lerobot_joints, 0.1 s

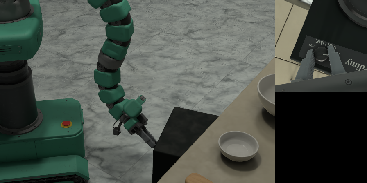R joints 11 35 6 24 21 -26 -24, 512 -301 303, 58 -65 -50, 41 76 -51, 27. Torso joints 115. Camera 251 -1551 1445, 13 81 -58, 99 -16 0
{"j1.pos": 11.2, "j2.pos": 34.9, "j3.pos": 5.9, "j4.pos": 24.3, "j5.pos": 20.7, "j6.pos": -26.4, "j7.pos": -23.8, "grip.pos": 25, "t1.pos": 115.0}

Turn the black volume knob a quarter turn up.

{"j1.pos": 17.6, "j2.pos": 34.2, "j3.pos": 5.3, "j4.pos": 25.2, "j5.pos": 11.0, "j6.pos": -26.6, "j7.pos": -16.8, "grip.pos": 0, "t1.pos": 115.1}
